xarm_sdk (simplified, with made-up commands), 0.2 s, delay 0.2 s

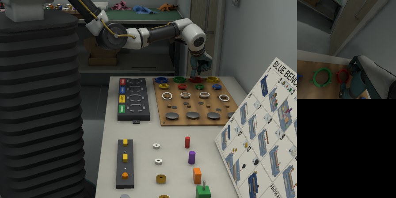R 572 -316 21, 0 0 -100, 86 51 0, 31, tips 16 15 111, 16 79 111, 6 44 74, -10 40 66, -21 39 60. Base. Camera -411 -1452 551, 50 77 -39, 84 -54 2
arm.set_servo_cartesian([572.4, -316.3, 20.8, -179.8, 0.0, 120.6])
arm.set_gripper_position(278)
arm.move_thumb(16.5, 15.1, 111.2)
arm.move_index(15.8, 79.3, 110.7)
arm.move_middle(5.8, 43.5, 74.2)
arm.move_ring(-9.8, 40.3, 66.5)
arm.move_little(-21.0, 38.7, 59.9)
base.move(0.0, 0.0, 0.0)

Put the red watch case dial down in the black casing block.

arm.set_servo_cartesian([572.9, -316.3, 12.9, -179.8, 0.1, 120.6])
arm.set_gripper_position(194)
arm.move_thumb(15.4, 15.4, 107.6)
arm.move_index(15.7, 78.6, 107.6)
arm.move_middle(6.0, 43.6, 74.1)
arm.move_ring(-9.8, 40.3, 65.5)
arm.move_little(-21.2, 38.8, 59.7)
base.move(0.0, -0.1, 0.0)
